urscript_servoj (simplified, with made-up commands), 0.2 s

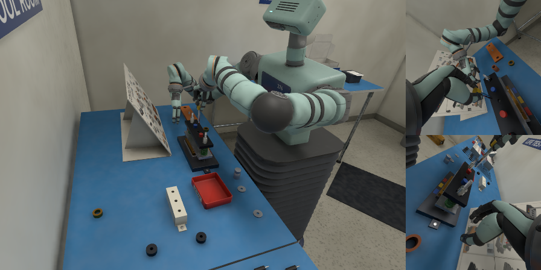R joints 34 37 -3 117 113 -121 14, 447 -195 99, 1 0 -100, 32 95 0, 38, tips 13 14 104, 18 65 106, 3 64 106. L joints 102 45 -70 117 105 -65 41, 395 -60 217, 0 0 -100, -26 97 0, 3, tips 12 -28 105, 13 -51 105, 5 -37 53. Torso joints 203. Base. Camera 697 722 619, -32 -78 -53, -94 34 7
right: servoj([0.5879, 0.6527, -0.0441, 2.0469, 1.9774, -2.1144, 0.2424])
right: rq_move(135)
right: set_thumb([0.013, 0.014, 0.104])
right: set_index([0.018, 0.065, 0.106])
right: set_middle([0.003, 0.064, 0.106])
left: servoj([1.7881, 0.7910, -1.2255, 2.0360, 1.8368, -1.1423, 0.7070])
left: rq_move(244)
left: set_thumb([0.012, -0.028, 0.105])
left: set_index([0.013, -0.051, 0.105])
left: set_middle([0.005, -0.037, 0.053])
set_torso([0.203])
set_base([0.000, 0.000, 0.0000])

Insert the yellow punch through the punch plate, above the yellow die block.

right: rq_move(134)
right: set_thumb([0.013, 0.014, 0.105])
right: set_index([0.018, 0.065, 0.105])
right: set_middle([0.003, 0.065, 0.105])
left: servoj([1.7864, 0.7940, -1.2255, 2.0392, 1.8361, -1.1418, 0.7066])
left: rq_move(255)
left: set_thumb([0.014, -0.041, 0.101])
left: set_index([0.015, -0.040, 0.101])
left: set_middle([0.005, -0.038, 0.053])
set_base([0.000, 0.000, 0.0004])
